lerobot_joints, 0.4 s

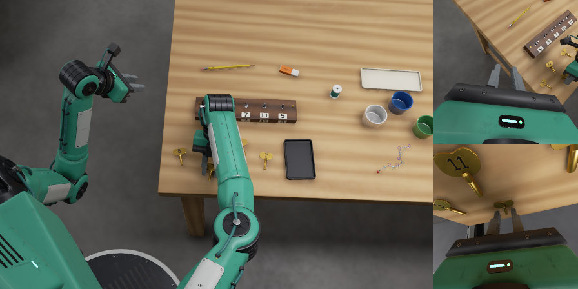R joints 78 -20 -103 42 -80 109 19, 527 130 19, -41 -41 -81, 70 -71 0, 24. L joints 12 13 27 137 23 -113 172, 481 423 152, 64 4 -76, 6 -100 -1, 25. Torso joints 608. Camera 283 -223 1212, 24 32 -92, 81 -58 1
{"right_j1.pos": 77.8, "right_j2.pos": -19.5, "right_j3.pos": -103.3, "right_j4.pos": 42.3, "right_j5.pos": -79.8, "right_j6.pos": 108.9, "right_j7.pos": 19.5, "right_grip.pos": 22, "left_j1.pos": 12.1, "left_j2.pos": 13.0, "left_j3.pos": 27.5, "left_j4.pos": 136.6, "left_j5.pos": 22.8, "left_j6.pos": -113.1, "left_j7.pos": 172.0, "left_grip.pos": 22, "t1.pos": 607.9}

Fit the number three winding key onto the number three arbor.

{"right_j1.pos": 77.3, "right_j2.pos": -19.8, "right_j3.pos": -103.7, "right_j4.pos": 41.6, "right_j5.pos": -80.1, "right_j6.pos": 108.5, "right_j7.pos": 19.1, "right_grip.pos": 22, "left_j1.pos": 12.1, "left_j2.pos": 13.0, "left_j3.pos": 27.5, "left_j4.pos": 136.6, "left_j5.pos": 22.8, "left_j6.pos": -113.1, "left_j7.pos": 172.0, "left_grip.pos": 22, "t1.pos": 607.9}
